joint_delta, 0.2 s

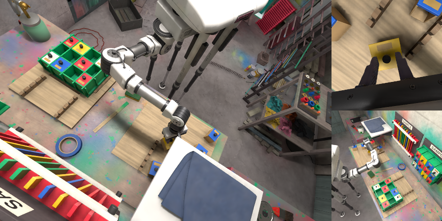R joints -6 106 -86 105 -83 78 37, 497 476 989, 7 25 -97, 97 -26 1, 36. Torso joints 614. Base. Camera 748 466 1753, -38 -16 -91, -78 59 22

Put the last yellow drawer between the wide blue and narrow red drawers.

R500495493504493494503464 B500500500
